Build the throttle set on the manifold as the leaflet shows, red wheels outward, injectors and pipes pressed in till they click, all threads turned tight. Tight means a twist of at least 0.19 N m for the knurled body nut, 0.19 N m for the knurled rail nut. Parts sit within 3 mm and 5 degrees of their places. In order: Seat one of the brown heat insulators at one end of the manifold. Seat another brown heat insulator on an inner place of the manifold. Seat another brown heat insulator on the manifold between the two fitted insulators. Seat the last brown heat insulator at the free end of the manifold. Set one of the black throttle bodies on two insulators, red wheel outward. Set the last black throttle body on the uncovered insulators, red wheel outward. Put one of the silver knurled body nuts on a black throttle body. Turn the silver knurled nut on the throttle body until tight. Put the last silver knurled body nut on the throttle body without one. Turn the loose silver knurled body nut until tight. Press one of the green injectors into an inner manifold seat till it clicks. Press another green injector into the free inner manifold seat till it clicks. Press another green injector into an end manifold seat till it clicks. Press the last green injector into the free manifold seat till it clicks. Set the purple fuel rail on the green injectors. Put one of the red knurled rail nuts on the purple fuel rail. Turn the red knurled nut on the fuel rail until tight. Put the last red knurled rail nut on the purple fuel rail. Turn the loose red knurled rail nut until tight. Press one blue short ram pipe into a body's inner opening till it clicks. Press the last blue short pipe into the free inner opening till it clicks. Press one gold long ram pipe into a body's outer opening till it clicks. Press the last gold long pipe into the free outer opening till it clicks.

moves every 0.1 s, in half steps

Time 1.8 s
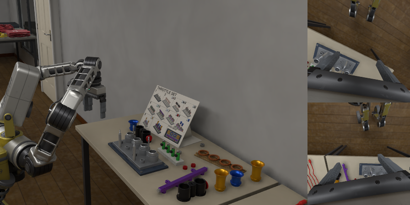C519 R440637603500600500429500571110e421617542 L413657679500600500429500571110e343619674

hold
R500496500 L500498500
R500490500e500490500 L500490500e500490500
R500478500e501478498 L500478500e500476500
R500468500e501466498 L500468500e500464500
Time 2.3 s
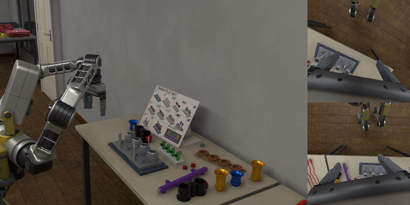C519 R440633603500600500429500571110e421614542 L413654679500600500429500571110e343617674

R500460500e500460500 L500460500e500460500
R500452500e498456504 L500450500e503458499
R500448500e498456504 L500448500e503458497
R500452500e498456504 L500452500e503458499
R500458500e499458502 L500456500e500458500
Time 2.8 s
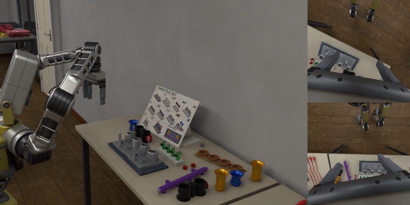C519 R440621603500600500429500571110e421603543 L413641679500600500429500571110e343606674

R500458500e500458500 L500458500e500460500
R500460500e501460498 L500462500e499458502
R500460500e500458500 L500462500e500458500
R500460500e500458500 L500458500e500458500
R500456500e499458502 L500456500e500458500
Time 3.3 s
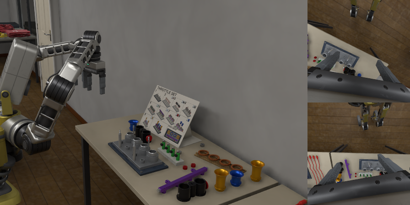C519 R440609603500600500429500571110e421591543 L413629679500600500429500571110e343594674

R500460500e500458500 L500460500e500458500
R500460500e500460500 L500460500e500460500
R500460500e500460500 L500460500e500460500
R500460500e500460500 L500460500e500460500
R500462500e500460500 L500462500e500460500
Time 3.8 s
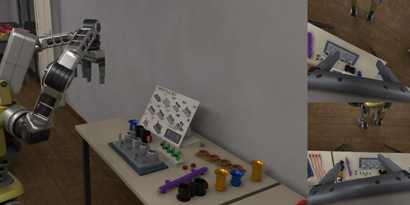C519 R440598603500600500429500571110e421580543 L413618679500600500429500571110e343583674

R500460500e500460500 L500460500e500460500
R500460500e501460498 L500460500e500460500
R500460500e500460500 L500460500e500460500
R500462500e501460498 L500462500e500460500
R500466500e502462496 L500466500e499460502
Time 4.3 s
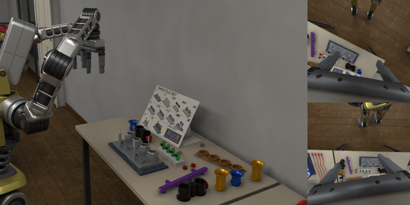C519 R440588603500600500429500571110e421569543 L413608679500600500429500571110e343572674

R500474500e503466493 L500474500e497460503
R500486500e502478494 L500486500e497476503
hold
R500498500
hold
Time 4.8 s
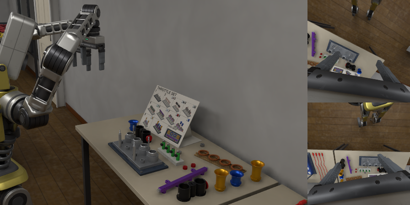C519 R440585603500600500429500571110e421564542 L413605679500600500429500571110e343567674

hold
hold
B501500499
B504500493
B510500483
B517500473
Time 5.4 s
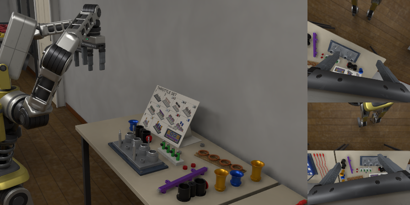C519 R441585601500600500432500573110e421564541 L417605679500600500432500573110e346567675

L504500500 B523499463
B528499454
R503500499 B532498446
B537498440
R500500498 B541498433
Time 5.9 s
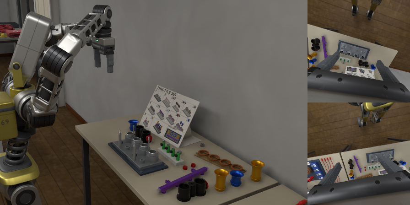C519 R454585592500600500447500585110e422564538 L445605673500600500447500585110e372567683

B544497428
L502500498 B546496424
B548496421
B548497420
B548497420
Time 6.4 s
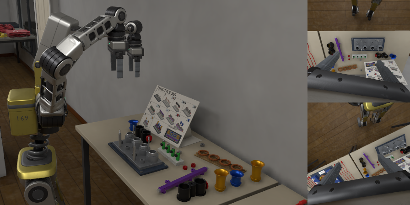C519 R468585574500600500474500597110e422564531 L483605654500600500474500597110e416567685

B548496421
R500500498 B547496423
B545497426
L500500500 B541498431
B538498437
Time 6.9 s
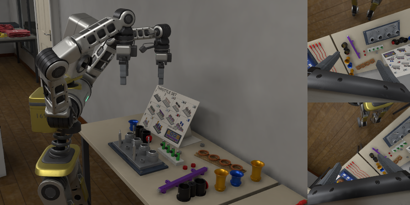C519 R476585554500600500502500600110e420564525 L513605626500600500502500600110e457567674

B534498445
B529498453
B523499461
L497498502 B518500470
B512500479
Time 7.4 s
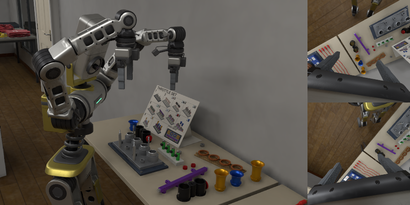C519 R478585542500600500517500599110e418564522 L526605608500600501517499599110e480567663

R501500502 L499500503 B506500490
R501500502 L499500503 B502500500
B500500510
B501500519
B502500529
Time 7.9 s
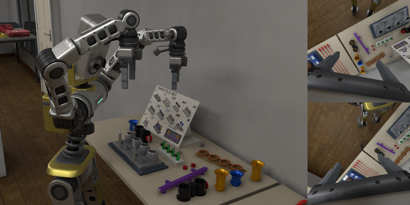C519 R482585544500600500514500599110e421564522 L527605611500600500514500599110e481567664

R503500501 B503500538
L501500502 B504500546
B504500554
L501500502 B504500561
B505500567
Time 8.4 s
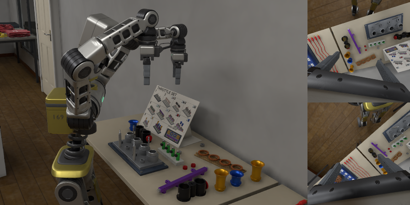C519 R498585558500600500494500600110e441564525 L529605633500600500494500600110e474567675

R501500502 B506501572
L501500502 B506501576
B505500579
B505500581
B506501581
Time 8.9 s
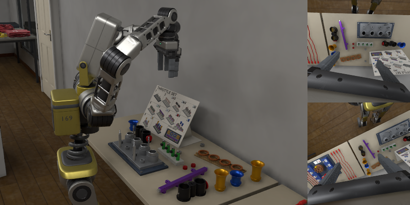C519 R516585584500600500465500594110e470564536 L523605665500600500466500594110e459567689

B506501580
B506500579
B505500576
B505500571
B504500566
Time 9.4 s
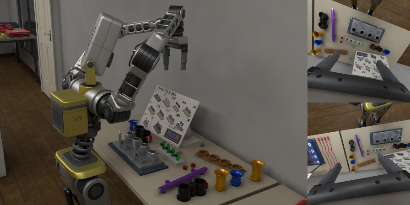C519 R525585614500600500440500580110e496564555 L509605694500600500440500580110e441567699

B504500560
B504501553
B504501546
R501500498 L501500498 B503500537
B502500528
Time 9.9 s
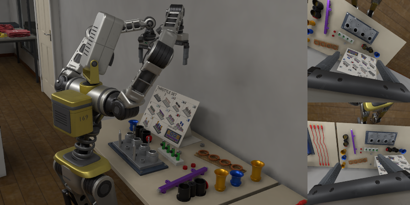C519 R526585633500600500427500568110e509564571 L496605709500600500427500569110e427567702

B501500518
B500500509
R499500497
R499500497 L501500498
hold
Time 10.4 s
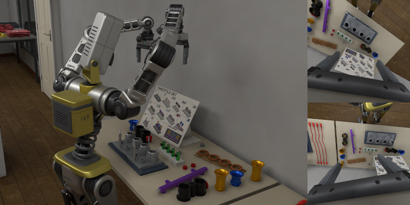C519 R526585635500600500426500567110e510564574 L495605710500600500426500567110e425567702

hold
hold
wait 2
E503504
E519524
E544554
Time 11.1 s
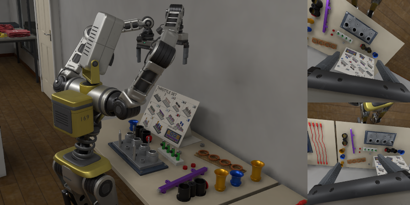C519 R526585635500600500426500567110e510564574 L495605710500600500426500567110e425567702

E567583
E578597
E570588
E547559
hold
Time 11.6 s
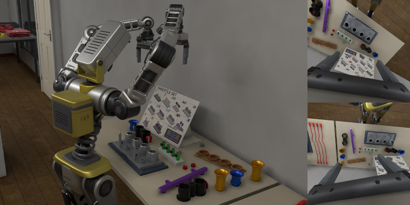C519 R526585635500600500426500567110e510564574 L495605710500600500426500567110e425567702

hold
hold
hold
hold
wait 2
B500500509
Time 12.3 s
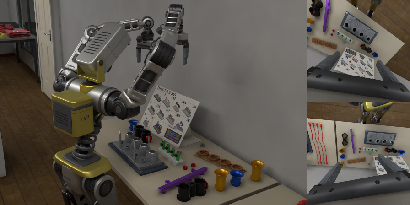C519 R526585635500600500425500567110e510564574 L494605710500600500425500567110e425567702

B500500523
B500500534
B500500531
L498500501 B500500517
L500500497
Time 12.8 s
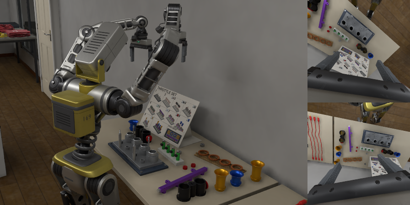C519 R524585645500600500420500560110e515564582 L486605717500600500420500560110e418567701

hold
hold
hold
R511512492503504500464
R526530481507510502500
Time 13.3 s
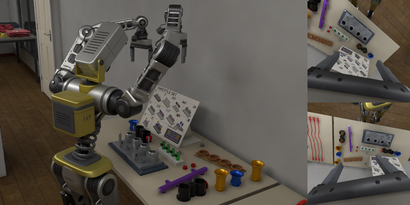C519 R526587643500600501421499562083e515565580 L486605716500600500420500560110e418567701

R542554473511514504500
R555572474514514505500
R559582478515514506500
R558586481514512505500
R559586486514512502500
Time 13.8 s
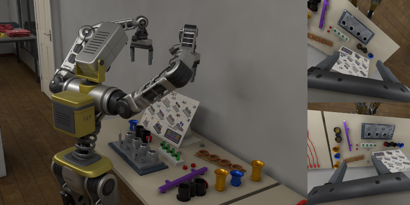C519 R541607637496599514430487570074e526581566 L487605716500600500420500560110e418567701

R559586488514512502500
R560586490513510500500
R561586494512510499500
R560586497510510500500
R562588499510510500500
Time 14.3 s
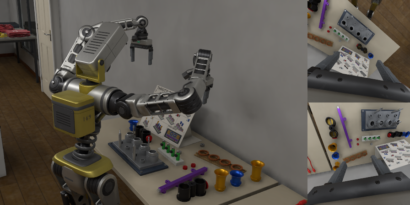C519 R557631635497596526437478575074e536605559 L487605716500600500420500560110e418567701

R563588500510510497500
R562586503509510496500
R564586505506512495500
R563586508504512495500
R564586509505512494500
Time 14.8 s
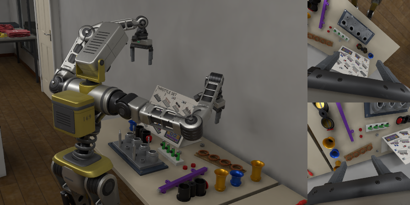C519 R574655637503594533444474579074e541633561 L487605716500600500420500560110e418567701

R564586509504512492500
R564586512502514493500
R565586514501514492500
R565584516498516491500e506538528
R564584519498516491500
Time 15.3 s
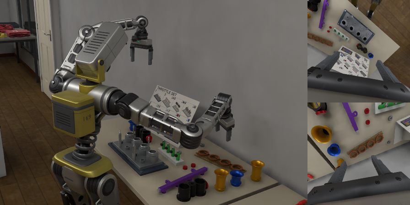C519 R591678640514593533453477585074e541644566 L487605716500600500420500560110e418567701

R564584522496518491500
R564584522493520490500
R565582526492522489500
R563584528489522488500
R559586528486524491500
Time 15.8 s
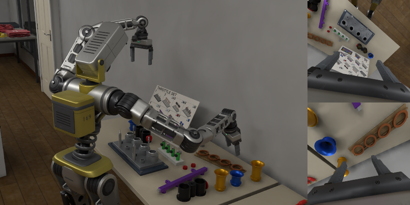C519 R608702647527594521468488594074e543656582 L487605716500600500420500560110e418567701

R554584529484526492500
R544576525484522492500
R532566519487518492500
R517550510492514496500
R510534503496508498500
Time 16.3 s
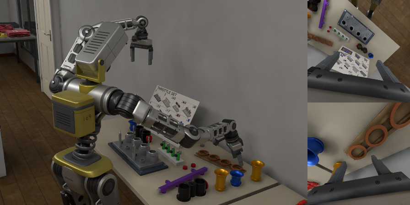C519 R616719653533594506483500599074e543661603 L487605716500600500420500560110e418567701

R504518499
hold
R500500497
hold
hold
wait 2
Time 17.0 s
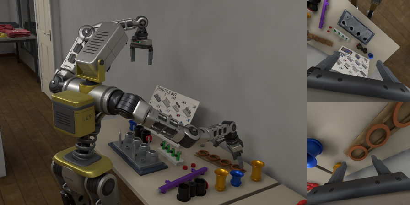C519 R616721653534594505484500599074e543662604 L487605716500600500420500560110e418567701

R502512499
R503526500502502499500
R501532502
R500532500500500500500e492514516
R500524500
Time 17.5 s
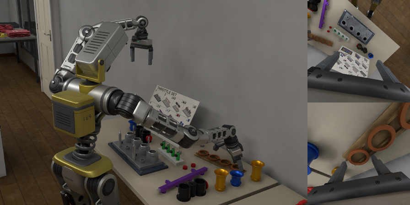C519 R617727653534594506485500599074e542664607 L487605716500600500420500560110e418567701

R498514501
R500508500
hold
hold
R500508500497500500460
R500508500497500500460
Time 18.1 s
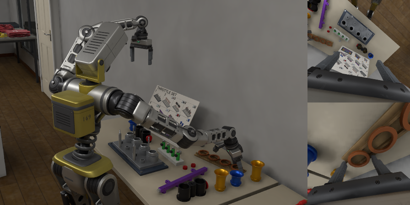C519 R617728653534594506484499599066e541664607 L486605716500600500420500560110e418567701

R500508500498500501460
R500510500498500501490
R498498501498500501490
R497480500498498501490
R481462502500486500500
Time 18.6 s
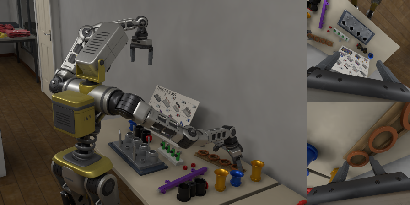C519 R617726653534594506484500599061e542664606 L487605716500600500420500560110e418567701

R446456508500468500500
R417462512500456500500
R402472513500452503500
R394480512500452503500e489496428
R391482512500452503500e488494437
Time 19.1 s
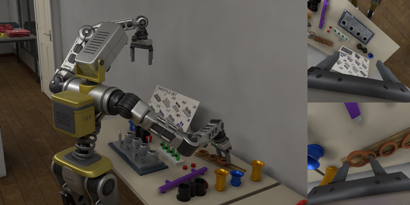C519 R596717656529594517449500586061e540664586 L487605716500600500420500560110e418567701

R393484510500452503500
R394484512500452503500
R392484513501450502500
R391484512501450502500
R391484512501452502500
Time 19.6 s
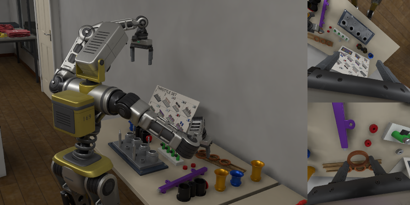C519 R567713659518594528416500555061e539659573 L487605716500600500420500560110e418567701

R392486513501452502500
R392486513500450503500e498498491
R394486512500450503500e497506500
R392486513501452502500
R392486513501452502500
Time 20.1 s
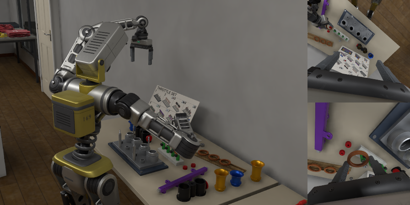C519 R537709662503594534401499512061e538658572 L487605716500600500420500560110e418567701

R394488515500452500500
R393492518500452500500e511508534
R399496518500456500500e524488545
R414502515500462500500e528478547
R433508510500468500500e524478542
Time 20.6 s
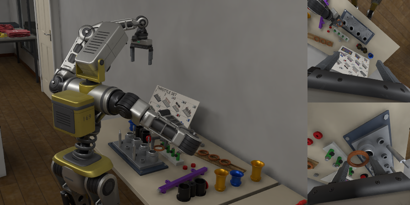C519 R510707666490594532404500470061e542659582 L487605716500600500420500560110e418567701

R458514507500478500500e521476532
R478514504500486500500e516480521
R493508500e506490508
Re501496502
hold
